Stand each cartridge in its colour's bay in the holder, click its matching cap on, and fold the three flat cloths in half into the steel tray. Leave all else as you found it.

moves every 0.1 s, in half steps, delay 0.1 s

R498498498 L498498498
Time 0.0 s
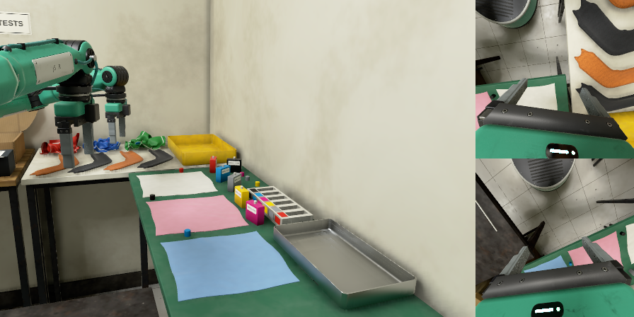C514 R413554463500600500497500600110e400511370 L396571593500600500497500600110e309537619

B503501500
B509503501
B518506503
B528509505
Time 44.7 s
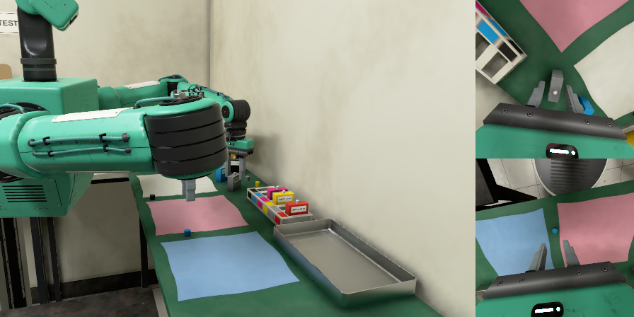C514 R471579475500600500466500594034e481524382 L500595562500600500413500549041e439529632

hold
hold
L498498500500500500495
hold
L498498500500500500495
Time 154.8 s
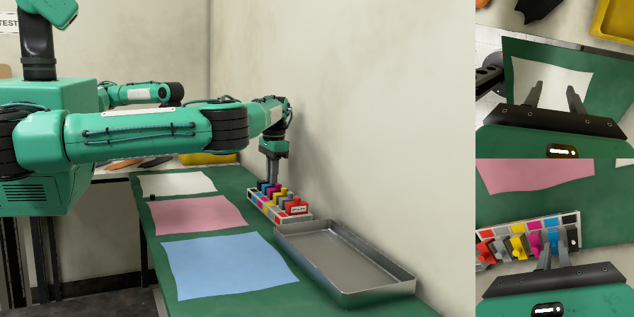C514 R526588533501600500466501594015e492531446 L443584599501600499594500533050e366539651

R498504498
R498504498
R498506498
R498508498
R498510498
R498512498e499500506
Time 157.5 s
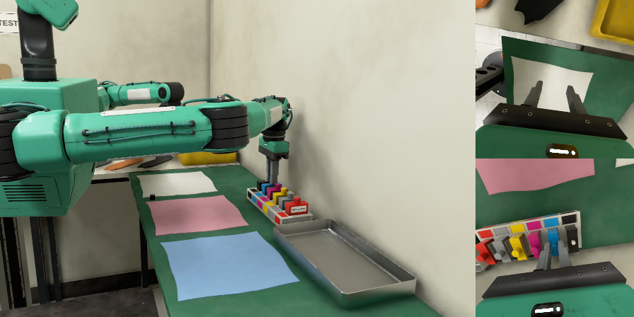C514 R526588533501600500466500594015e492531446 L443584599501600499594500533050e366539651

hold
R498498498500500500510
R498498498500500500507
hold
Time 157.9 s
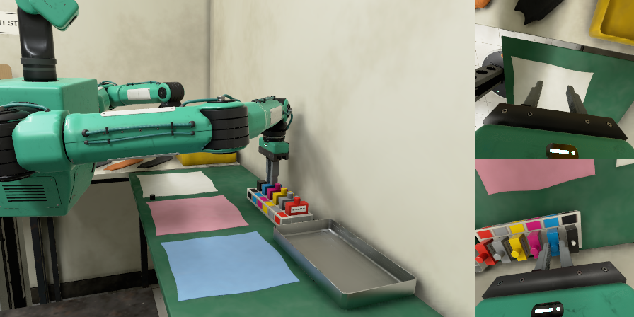C514 R526588533500600500466500594022e492531446 L443584599500600499594500533050e366539651

R496498497
hold
hold
hold
R498490498
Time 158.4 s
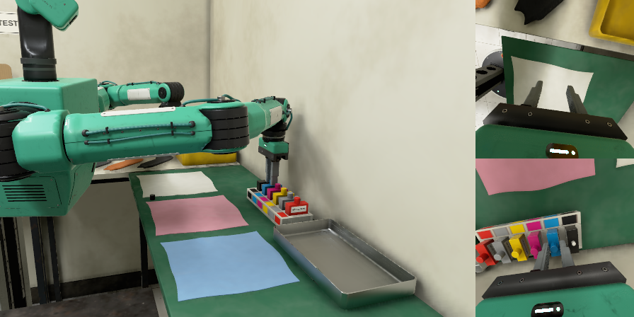C514 R526588533501600500466500594022e492531446 L443584599500600499594500533050e366539651

R498480498
R498466498
R492456499
R462462498
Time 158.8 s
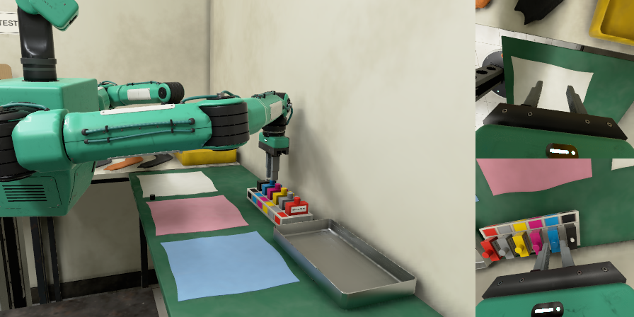C514 R525582533501600500466500594022e491528445 L443584599500600499594500533050e366539651

R431474500e501482482
R411486501e501484482
R402496503500500500503e500490486
R400500503e500496488
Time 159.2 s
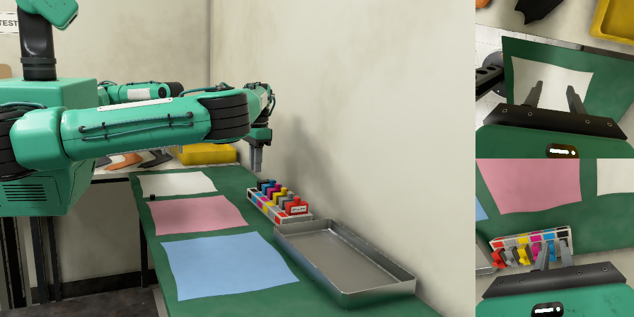C514 R508579534501600500466501594025e492524441 L443584599500600499594500533050e366539651

R400498503e500498498
R398498503e499498504
R398498503e499496508
R400498503502502502500e498496510
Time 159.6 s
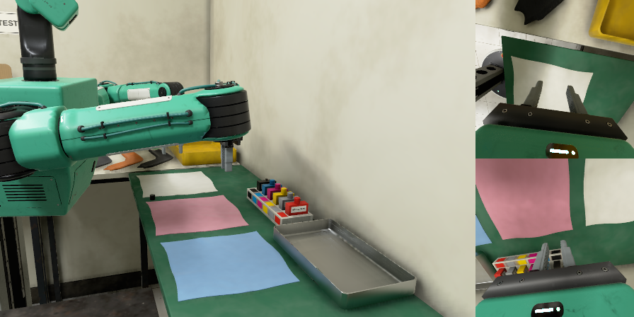C514 R486579534501600500466501594025e492523441 L443584599500600499594500533050e366539651

R400498503502502502503e496490516
R401500501500500502500
R401498501
R400496503
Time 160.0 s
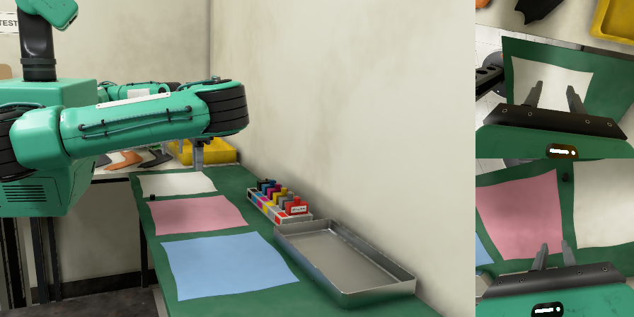C514 R465579535501600500467500594028e491521445 L443584599500600499594500533050e366539651

R400498503
R401500501
R405502502
R419518502e490500541
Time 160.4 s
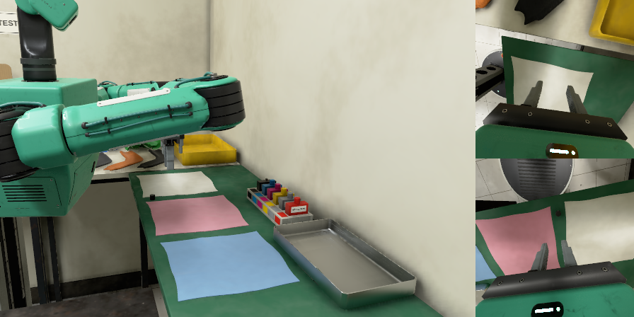C514 R444579535501600500467500594028e488520453 L443584599500600499594500533050e366539651

R439536501e493510533
R466546499
R488550498
R498550498
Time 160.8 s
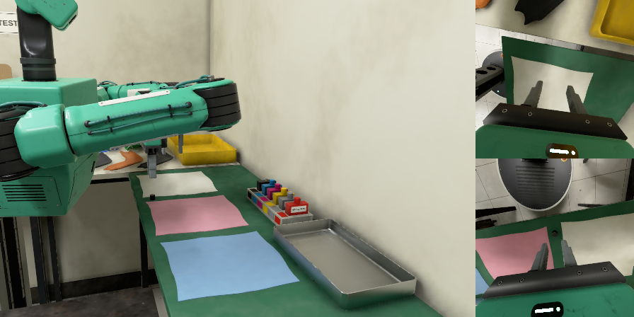C514 R436588536500600500467500594028e487523459 L443584599500600499594500533050e366539651

R498546498
R498532498
R498520498
R498508498
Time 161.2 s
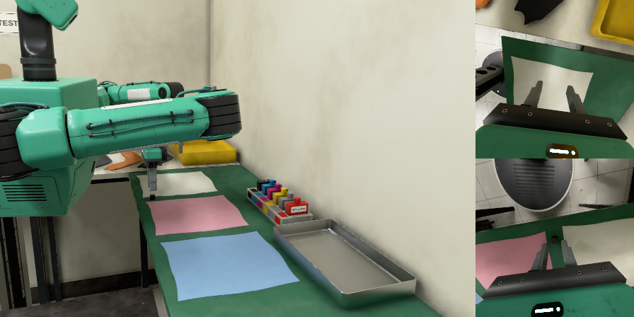C514 R436596536500600500467500594028e488528459 L443584599501600499594500533050e366539651

hold
hold
R498502498
R498508498
R496514499
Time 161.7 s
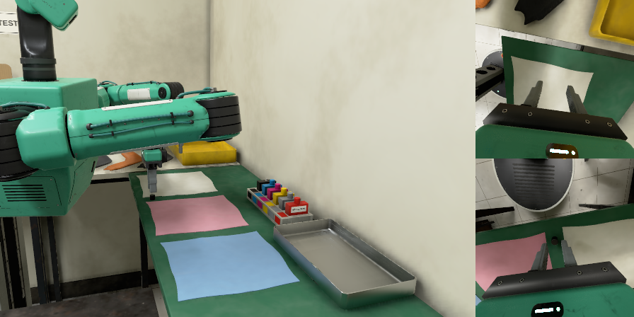C514 R436597536500600500467500594028e488528460 L443584599501600499594500533050e366539651

R496518499502500500497
R496518497
R498516498500500500500
R500512498
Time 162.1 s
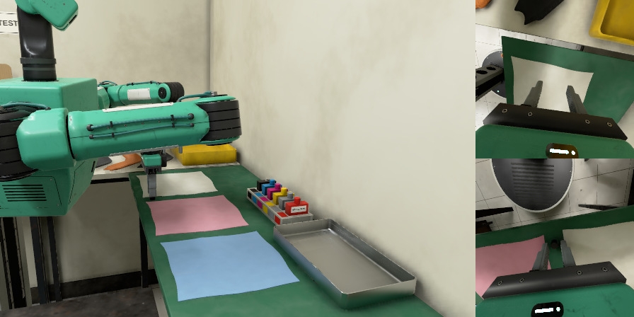C514 R435601536500600500467500594025e488531460 L443584599500600499594500533050e366539651

R498508498
R498502498
hold
hold
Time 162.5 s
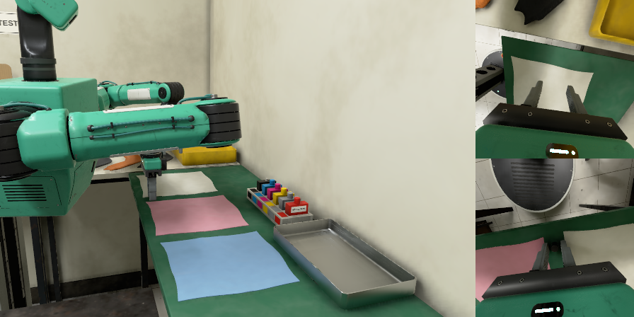C514 R435603536500600500467500594025e488531460 L443584599501600499594500533050e366539651

R498498498500500500497
hold
R498498500500500500497
hold
R498498498500500500497
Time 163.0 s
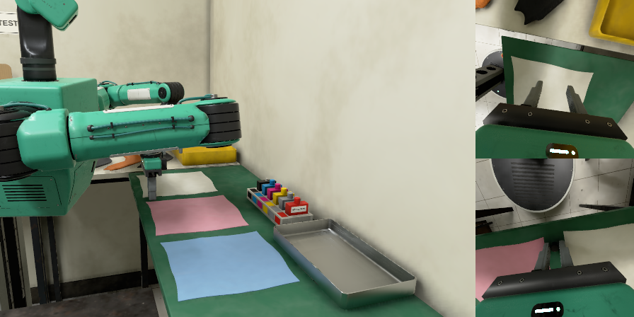C514 R435603536500600500467500594019e488531460 L443584599500600499594500533050e366539651

hold
R498500498500500500497
hold
R498498498502500500497
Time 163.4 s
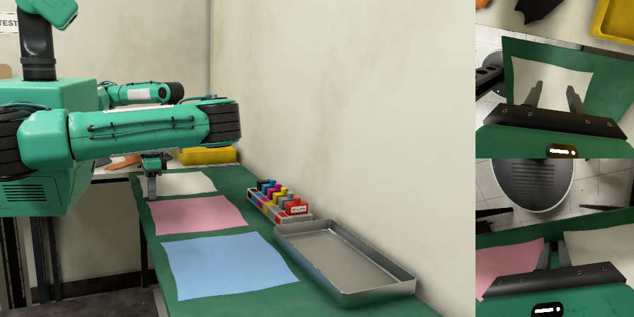C514 R435603536500600500467500594015e488532460 L443584599500600499594500533050e366539651

hold
hold
hold
R500486500500500500492
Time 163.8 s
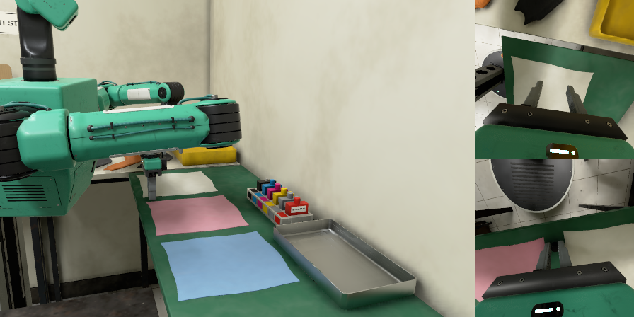C514 R435603536499600501467499594015e488532460 L443584599501600499594500533050e366539651

R500470500500500500492
R498448498500500498492
R498430498e497456495
R508420499
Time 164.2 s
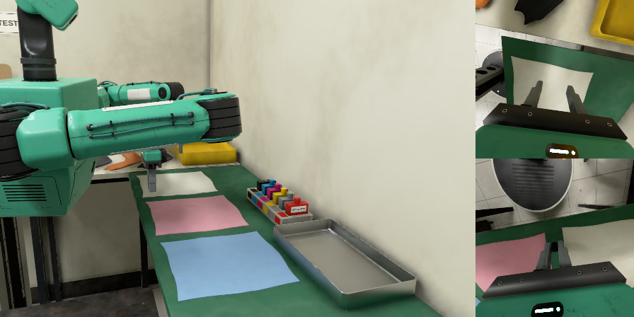C514 R436590536500600501467499594015e488525459 L443584599501600499594500533050e366539651

R522420501
R548440503
R574466503
R590486504
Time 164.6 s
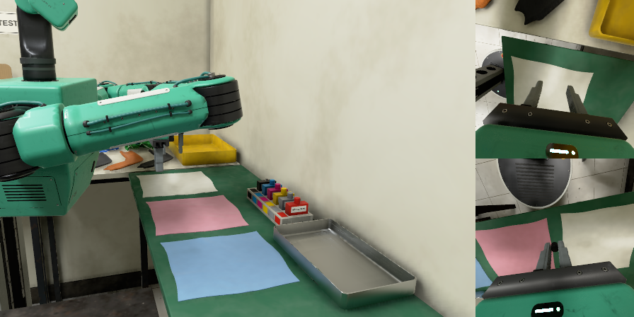C514 R448579537500600500467500594015e488520453 L443584599501600499594500533050e366539651

R596496505
R594498504
R594498504498500498500
R594498504e504506488
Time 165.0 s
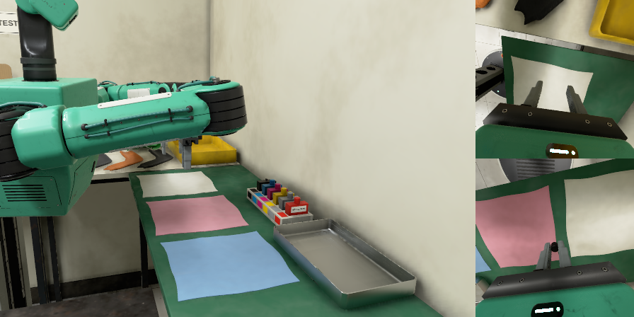C514 R467579539500600500467500594015e490523448 L443584599501600499594500533050e366539651

R594500504e501500492
R596500505
R594498504
R594496506
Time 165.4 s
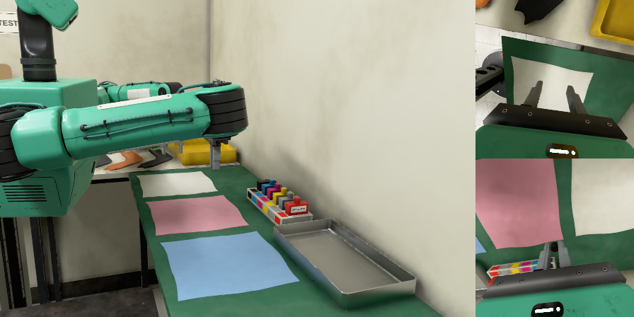C514 R488579540500600500467500594015e491524446 L443584599501600499594500533050e366539651

R594498506
R594498504
R594498504e496504528
R592498504e493502531
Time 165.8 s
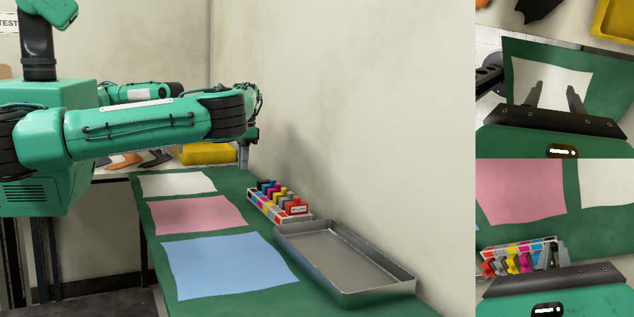C514 R512579542499600500467500594015e490526450 L443584599501600499594500533050e366539651

R586502505e492508539
R556516503
R522526501
R504522499
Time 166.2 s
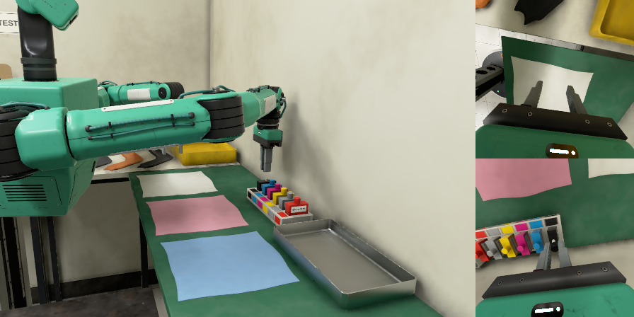C514 R522583543500600500467500594015e489528455 L443584599500600499594500533050e366539651

R500512498
R498506498
hold
hold
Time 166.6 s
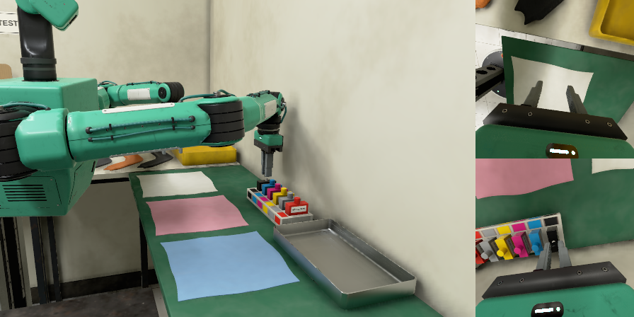C514 R522585543500600500467500594015e489529455 L443584599501600499594500533050e366539651

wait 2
R497500495
hold
R499500494
hold
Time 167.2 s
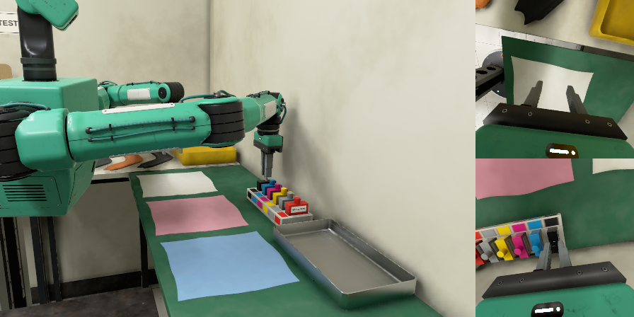C514 R522585543500600500467500594015e490530454 L443584599500600499594500533050e366539651

hold
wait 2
R496500497
R496502497
R498504498
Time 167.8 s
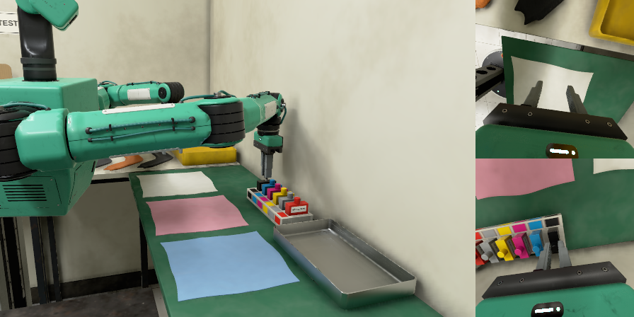C514 R522586542500600500467500594015e490530454 L443584599500600499594500533050e366539651

R498504498
R498504498
R498504498
hold
hold
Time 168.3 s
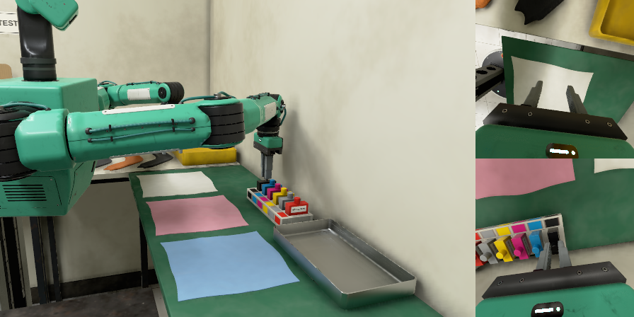C514 R522586542501600500467500594015e490530454 L443584599501600499594500533050e366539651

hold
R498500498
R498492498
hold
